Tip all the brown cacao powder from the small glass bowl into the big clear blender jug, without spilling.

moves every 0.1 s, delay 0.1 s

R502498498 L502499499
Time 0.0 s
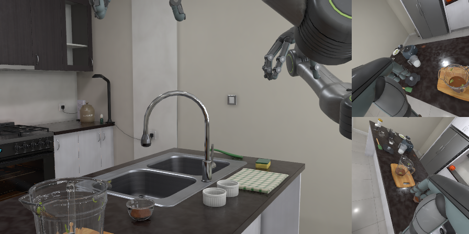C506 R581495493500600500402500478114t518487647i525624648m505625649r485625645l467623622e616481573 L482469400500600500597500522114t518513647i525376648m505376649r485375645l467377622e555477372

R501498497499500499500
R500498495497501498500
R499498493495502496500e469505499
R497498491493504494500e467506498
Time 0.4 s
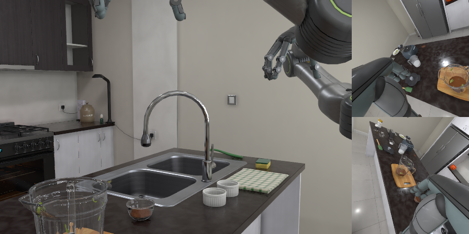C506 R580495492501600498402501478114t518487647i525624648m505625649r485625645l467623622e613482573 L482469400500600500597500522114t518513647i525376648m505376649r485375645l467377622e555477372

R497497489492504492500e456507496
R497497488491505491500e470505497
R497497488491505490500e483503498
R497498488491505489500e490503499
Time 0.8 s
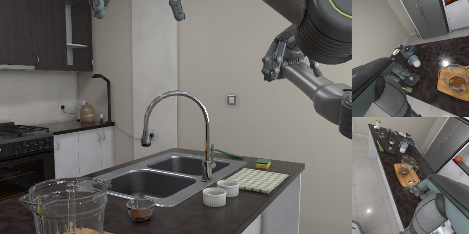C506 R579494489510599488402508483114t518487647i525624648m505625649r485625645l467623622e602483572 L481469400500600500598500522114t518513647i525376648m505376649r485375645l467377622e555477372

R499498489491505488500e491503499
R498498488492505488500e473507496
R496497487492506487500e456511492
R495498485491507483500e443515488
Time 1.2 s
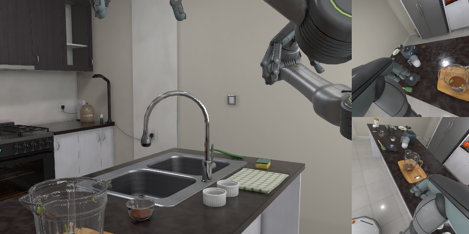C506 R579494485523595477403520487114t518487647i525624648m505625649r485625645l467623622e598485572 L482469400500600500598500522114t518513647i525376648m505376649r485375645l467377622e555477372

R493499483490509479500e442518485 L501501498
R493500481490511473500e440523482
R493501480491512468500
R492503480492514464500
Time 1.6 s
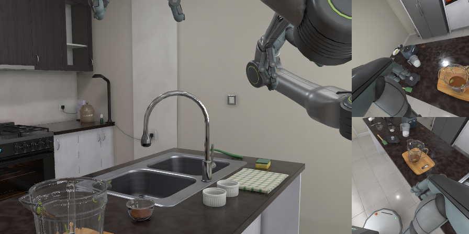C506 R577493479543582462410544494114t518487647i525624648m505625649r485625645l467623622e579490568 L481469400500600500598500522114t518513647i525376648m505376649r485375645l467377622e555477372

R491505480494515461500
R490506482496515459500
R490507484498515457500
R490507486500514457500
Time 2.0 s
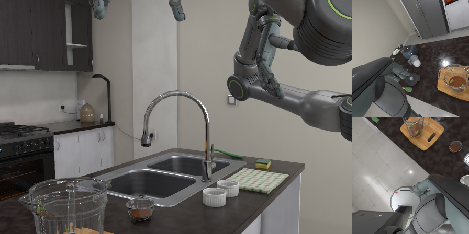C506 R574494472566553447439579503114t518487647i525624648m505625649r485625645l467623622e561501561 L481469400500600500597500522114t518513647i525376648m505376649r485375645l467377622e555477372

R489507488502514457500
R489507490504513458500
R488508492505512458500
R487509494506512457500
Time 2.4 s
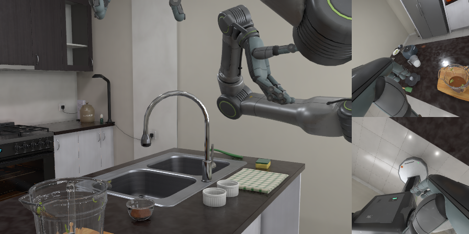C506 R570495468575517436487598511114t518487647i525624648m505625649r485625645l467623622e551517555 L482469400500600500598500522114t518513647i525376648m505376649r485375645l467377622e555477372

R486509496507511457500
R484509497508511457500
R483509499509510457500
R482509499509510457500
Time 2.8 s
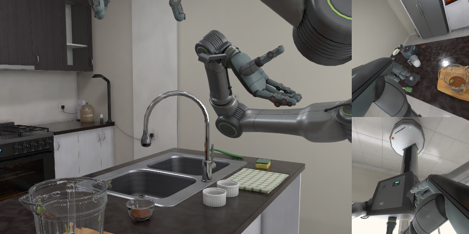C506 R565497467566486426538591517114t518487647i525624648m505625649r485625645l467623622e549533554 L482469400500600500598500522114t518513647i525376648m505376649r485375645l467377622e555477372

R480510501509509457500
R479511502509508457500
R477512503509508457500
R475513503509508457500
